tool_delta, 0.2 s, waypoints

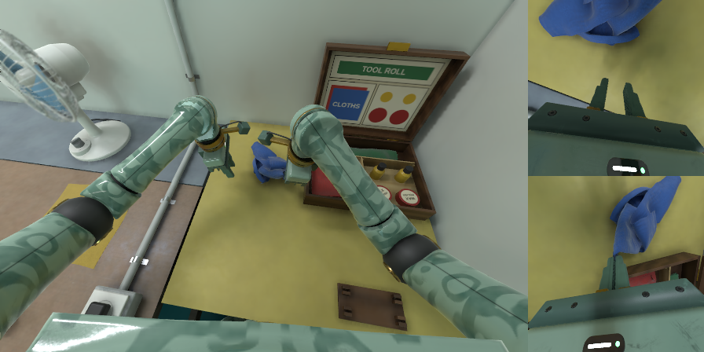R 68 454 329, -11 96 24, 11 -23 97, 2. L -100 490 377, 21 97 7, 3 6 -100, 28. Base. Head 3 54. Camera 1328, 0 81 58, 100 0 0

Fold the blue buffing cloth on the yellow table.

R499501482492501500503 L500500500 B500500500 E501500
